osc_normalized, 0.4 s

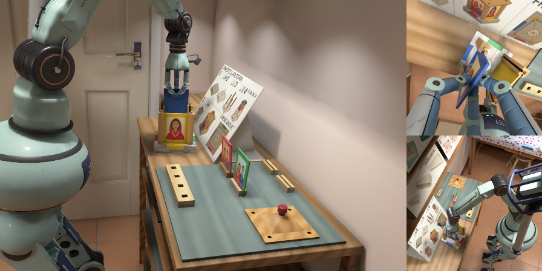R 388 252 190, 1 -3 -100, -17 -99 3, 0, tips 0 -13 145, 4 1 146, -6 1 146. Base. Camera 127 -1054 533, 26 90 -35, 97 -25 6

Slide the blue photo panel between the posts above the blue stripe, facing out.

[-0.003, -0.002, -0.289, 0.000, 0.000, 0.000, 0.90, 0.000, 0.000, 0.000, 0.000, 0.000, 0.000, 0.000, 0.000, 0.000, 0.000, 0.000, 0.000]
